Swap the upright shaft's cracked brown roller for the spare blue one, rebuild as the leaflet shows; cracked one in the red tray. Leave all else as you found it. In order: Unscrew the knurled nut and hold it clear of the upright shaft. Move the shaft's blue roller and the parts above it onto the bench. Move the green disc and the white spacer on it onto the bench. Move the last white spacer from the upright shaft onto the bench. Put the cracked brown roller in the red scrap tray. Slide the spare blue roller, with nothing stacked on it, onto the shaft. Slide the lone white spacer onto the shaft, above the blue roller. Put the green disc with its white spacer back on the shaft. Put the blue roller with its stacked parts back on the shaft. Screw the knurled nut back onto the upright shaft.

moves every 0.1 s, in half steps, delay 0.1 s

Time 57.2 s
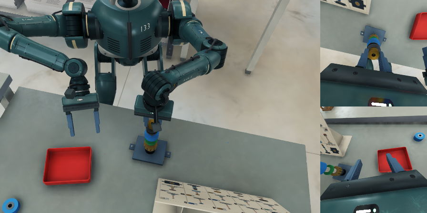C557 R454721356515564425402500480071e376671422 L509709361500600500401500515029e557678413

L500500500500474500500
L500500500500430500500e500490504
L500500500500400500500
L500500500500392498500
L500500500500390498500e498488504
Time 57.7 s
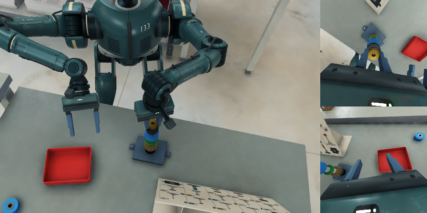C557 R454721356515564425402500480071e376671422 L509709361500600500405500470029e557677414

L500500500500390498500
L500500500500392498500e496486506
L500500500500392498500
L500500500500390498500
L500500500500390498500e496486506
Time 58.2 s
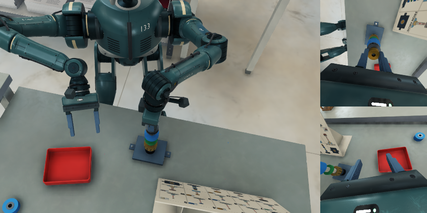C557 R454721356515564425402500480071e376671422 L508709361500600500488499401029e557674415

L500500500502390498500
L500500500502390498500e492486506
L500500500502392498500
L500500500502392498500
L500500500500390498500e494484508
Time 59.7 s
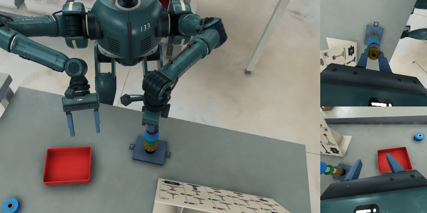C557 R454721356515564425402500480071e376671422 L508709361499600499512501599029e553663421

L500498500502392498500
L500498500500416498500
L500498500500460498500
hold
hold
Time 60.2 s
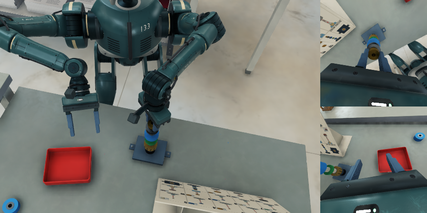C557 R454721356515564425402500480071e376671422 L508709361499600499445500584029e550659423

L500498500502500500513
hold
hold
L500500500500500498500
L500502500500508498500
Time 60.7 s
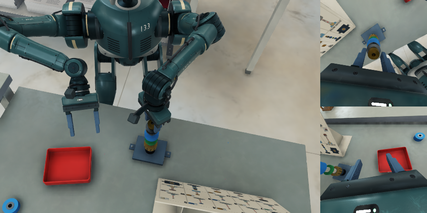C557 R454721356515564425402500480071e376671422 L508708361499600500445500583042e550659423

L500502500500546500500e502504498
L500502500500588502500
L500500500500606502500
L500500500500608500500e508514490
L500500500500610500500
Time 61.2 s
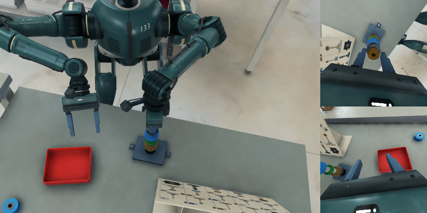C557 R454721356515564425402500480071e376671422 L508709361499600500508500600042e552662421

L500500500500610500500e506514490
L502502500502608500500
L500500500502608500500
L500500500500610500500e506512492
L500500500500610502500
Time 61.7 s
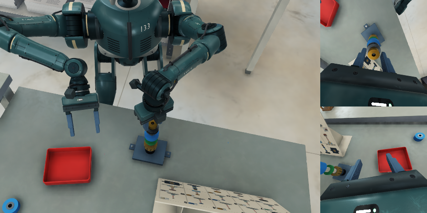C557 R454721356515564425402500480071e376671422 L508709361500600500590500543042e554667419

L500500500500610502500e504512494
L500502500500608500500
L500500500500608500500
L500500500500610500500e502512492
L500500500500610500500
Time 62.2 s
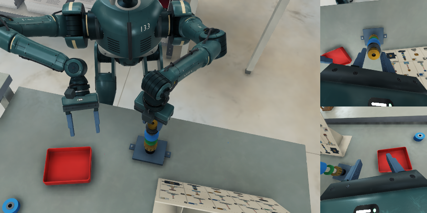C557 R454721356515564425402500480071e376672422 L509709361500600500582500443042e555670417

L500500500502608500500e500510494
L500502500502608500500
L498500500500610502500
L500500500500610502500e502510496
L500500500500608500500
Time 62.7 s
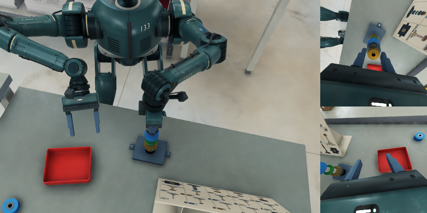C557 R454721356515564425402500480071e376671422 L508709361500600500492500400042e556674415

L500500500500608500500
L500502500500610500500e502508496
L500500500500610502500
L500500500500610502500
L500502500500608500500e500508498
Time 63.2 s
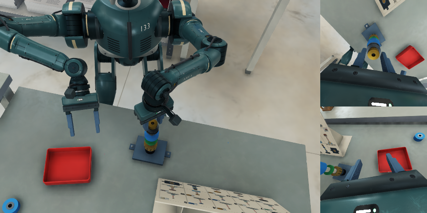C557 R454721356515564425402500480071e376671422 L508709361500600500410500457042e556676414

L500500500500600500500
L498498500500564500500
L500500500
hold
hold
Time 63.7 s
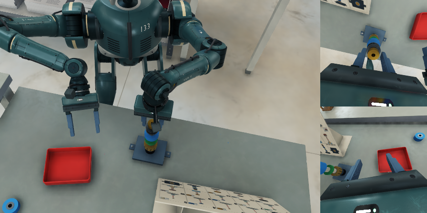C557 R454721356515564425402500480071e376671422 L508709361500600500401500515042e556678413

L500500500500500500478
hold
hold
hold
L500500500500492500500
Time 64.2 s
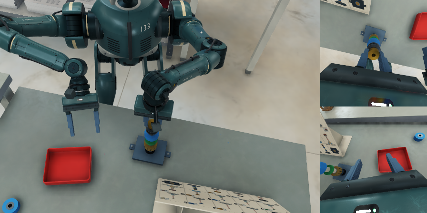C557 R454721356515564425402500480071e376671422 L509709361500600500401500515029e556678413

L500500500500454500500
L500500500500412500500e500488504
L500500500500394500500
L500500500500390500500
L500500500500390498500e498488506
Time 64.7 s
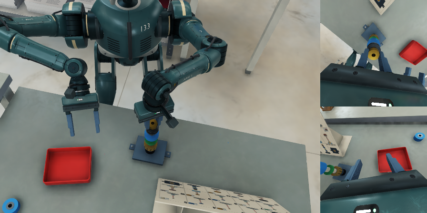C557 R454721356515564425402500480071e376671422 L509709361500600500413500451029e556677414

L500500500500390498500
L500500500500390498500
L500500500500392498500e496486506
L500498500500392498500
L500498500500390498500
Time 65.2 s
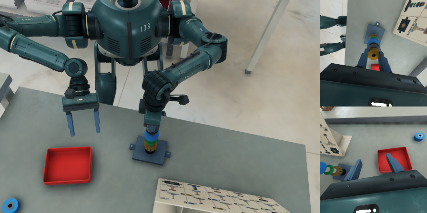C557 R454721356515564425402500480071e376671422 L509709361499600500499500400029e556674415

L500498500500390498500e494484506
L500498500500390498500
L500498500502390498500
L500498500502392498500e492484506
L500498500500392498500
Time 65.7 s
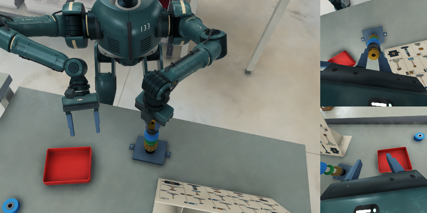C557 R454721356515564425402500480071e376671422 L509709361500600500586500449029e556671417

L500498500500390498500
L500498500500390498500e490484508
L500498500500390498500
L500498500500390498500
L500498500500392498500e490482510
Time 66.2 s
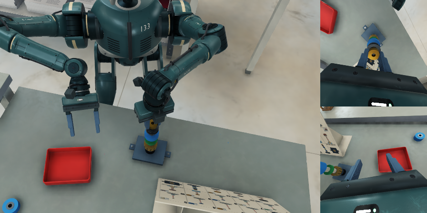C557 R454721356515564425402500480071e376671422 L508709361499600500587501549029e554667419

L500498500500392498500
L500498500500390498500
L500498500502390498500e486482510
L500498500502390498500
L500498500500390498500
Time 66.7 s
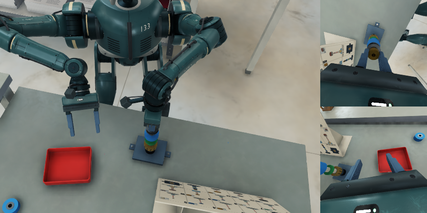C557 R454721356515564425402500480071e376671422 L508709361499600500501500600029e552662421

L500498500502398498500e484484510
L500498500502438498500
hold
L500498500500496500500
hold
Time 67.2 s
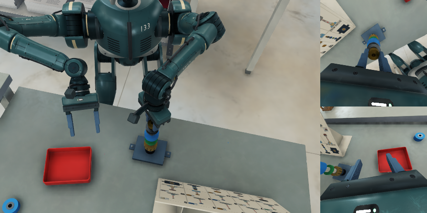C557 R454721356515564425402500480071e376671422 L508708361499600500445500584029e550659423

hold
L500498500500502500513
hold
hold
hold
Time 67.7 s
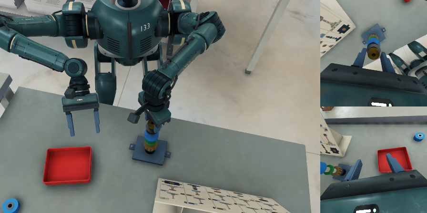C557 R454721356515564425402500480071e376671422 L508708361499600499445500584042e550659423

L500500500500508498500
L500500500500546500500
L500500500502586500500
L502502500502606500500e508516490
L500502500500610502500
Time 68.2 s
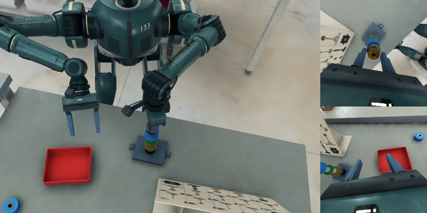C557 R454721356515564425402500480071e376671422 L509708361500600500487500599042e551661422

L500500500500610502500
L500500500500608500500e504514492
L500500500500608500500
L498500500500610500500
L500502500500610500500e504512492
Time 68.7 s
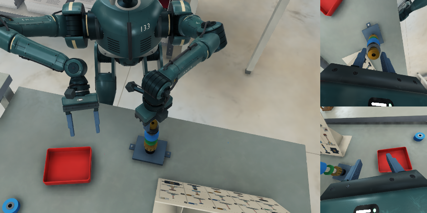C557 R454721356515564425402500480071e376672422 L508708361500600500579500561042e554665419

L500502500500608500500
L500500500502608500500
L500500500502610500500e502512492
L500500500500610502500
L500500500500608502500
